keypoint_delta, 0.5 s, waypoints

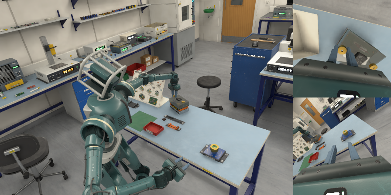R 99 870 785, 64 31 71, 63 32 -71, 36. L 150 986 1705, -1 100 0, 72 1 -69, 26. Base. Camera 1883, -6 50 87, 99 12 0

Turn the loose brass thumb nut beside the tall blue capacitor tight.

R500500500500500500500500500 L500500500504500487497500513 B500500500
